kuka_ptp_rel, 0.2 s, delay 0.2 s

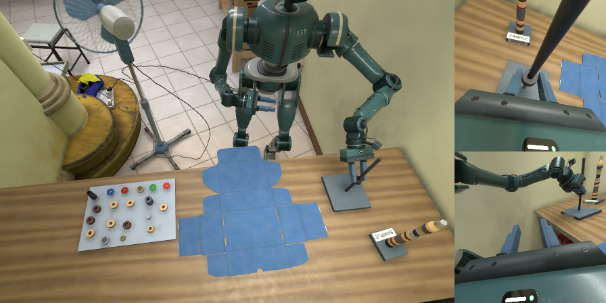R joints -12 13 -8 128 -87 70 -65, 303 -18 162, 11 99 1, 99 -11 1, 42. L joints 62 49 -68 96 28 -68 -113, 631 308 134, 74 21 -64, 28 -96 1, 32. Torso joints 382. Base. Camera 1089 -180 967, -54 -3 -84, -8 100 1

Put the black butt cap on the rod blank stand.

L: PTP_REL {A1 -2.62, A2 -1.35, A3 -0.94, A4 -2.88, A5 -3.20, A6 3.10, A7 2.12}
L: GRIP(21.8)
